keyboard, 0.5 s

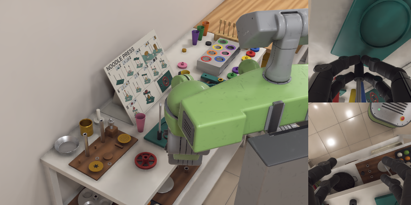R 371 1094 1283, 0 100 0, -78 0 -63, 79, tips 18 -48 146, 18 48 147, -18 48 147, -18 -48 147. L 128 1149 1395, 1 91 42, -100 -1 6, 0, tips 18 9 145, 18 -6 143, -18 -16 146, -18 15 146. Base. Camera 1216, 1 62 79, 100 -1 0

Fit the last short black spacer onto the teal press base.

L> d1 f16
